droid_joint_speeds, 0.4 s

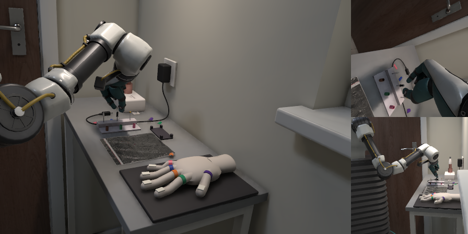R joints 16 26 105 63 -83 -78, 506 -245 63, 43 3 -90, 10 99 8, 7, tips 15 31 124, 15 62 126, 6 44 74, -10 40 66, -21 39 59. Torso joints 330. Base. Camera -149 -781 345, 83 44 -34, 49 -87 9

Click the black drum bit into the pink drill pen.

[-0.04, -0.05, -0.06, -0.07, 0.06, -0.07, 0.93, 0.000, 0.000, 0.000, 0.000, 0.000, 0.000, 0.000, 0.000, 0.000, 0.000, 0.000, 0.000, 0.000, 0.000, 0.000, 0.000, 0.000, 0.000, 0.000]
